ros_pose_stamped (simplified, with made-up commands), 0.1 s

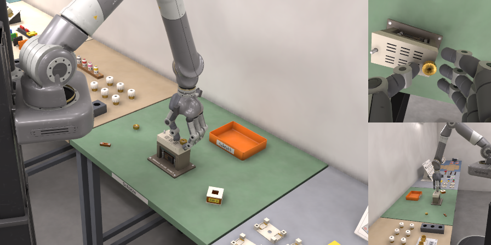R 488 165 134, 0 0 -100, 67 -74 0, 33, tips 0 -30 176, 30 27 178, 0 27 178, -30 26 178. Base. Camera 62 -1297 1123, 24 82 -52, 97 -25 4
pose: {position: {x: 0.4876, y: 0.1654, z: 0.1335}, orientation: {x: -0.932, y: -0.362, z: 0.002, w: 0.001}}
gripper: {position: 0.0333}
thumb: {thumb_x: 0.0000, thumb_y: -0.0296, thumb_z: 0.1762}
index: {index_x: 0.0303, index_y: 0.0268, index_z: 0.1781}
middle: {middle_x: 0.0000, middle_y: 0.0270, middle_z: 0.1783}
ring: {ring_x: -0.0303, ring_y: 0.0261, ring_z: 0.1776}
base: {forward: 0.0000, left: 0.0000, turn_left: 0.000}

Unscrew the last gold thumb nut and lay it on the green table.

pose: {position: {x: 0.4878, y: 0.1655, z: 0.1334}, orientation: {x: -0.993, y: -0.121, z: -0.001, w: -0.002}}
gripper: {position: 0.0336}
thumb: {thumb_x: 0.0000, thumb_y: -0.0295, thumb_z: 0.1763}
index: {index_x: 0.0303, index_y: 0.0272, index_z: 0.1780}
middle: {middle_x: 0.0000, middle_y: 0.0268, middle_z: 0.1784}
ring: {ring_x: -0.0303, ring_y: 0.0265, ring_z: 0.1777}
